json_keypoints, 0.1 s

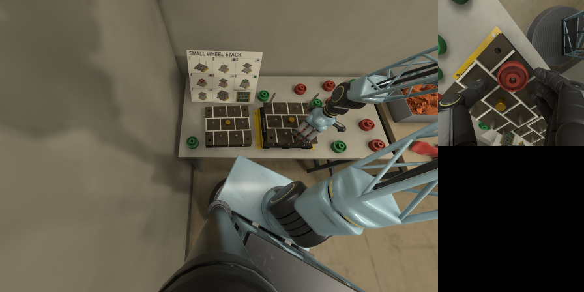R 489 -23 161, 0 1 -100, -95 32 0, 93, tips 0 -58 176, 30 53 178, 0 59 179, -30 54 178. Base. Camera -14 227 869, 29 15 -94, 45 -89 0
{"arm": {"points": [488.0, -24.0, 281.0, 542.2, -41.4, 161.1, 435.0, -5.0, 160.8], "thumb": [0.0, -57.8, 175.9], "index": [30.3, 53.4, 177.7], "middle": [0.0, 58.7, 178.6], "ring": [-30.3, 53.5, 178.2]}, "base": [0.0, 0.0, 0.000]}

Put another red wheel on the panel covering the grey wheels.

{"arm": {"points": [519.4, 5.6, 299.3, 579.3, -13.5, 179.3, 460.4, 26.6, 179.2], "thumb": [0.0, -63.8, 175.9], "index": [30.3, 60.4, 177.7], "middle": [0.0, 64.6, 178.0], "ring": [-30.3, 60.1, 178.1]}, "base": [-0.1, 0.0, 0.000]}
